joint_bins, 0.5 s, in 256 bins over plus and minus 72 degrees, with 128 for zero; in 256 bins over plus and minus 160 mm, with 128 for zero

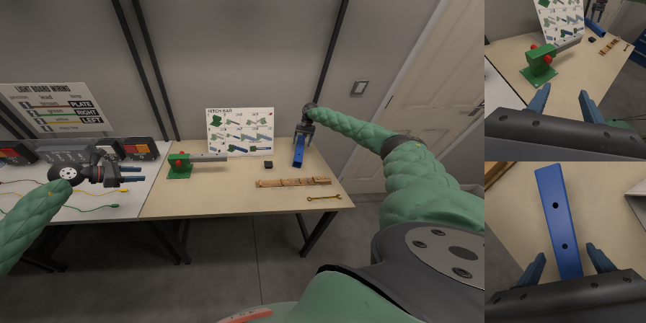R joints 61 63 -64 64 -92 95 -139, 785 -719 73, -19 17 -97, 67 74 0, 78. L joints 32 48 -32 111 -86 61 -40, 750 181 181, 23 -82 -53, -96 -26 0, 55. Torso joints 710. Camera 140 -35 677, 69 -29 -66, -39 -92 0

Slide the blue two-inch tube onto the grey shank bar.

123 127 127 129 128 122 128 165 128 128 128 128 128 128 128 127 128
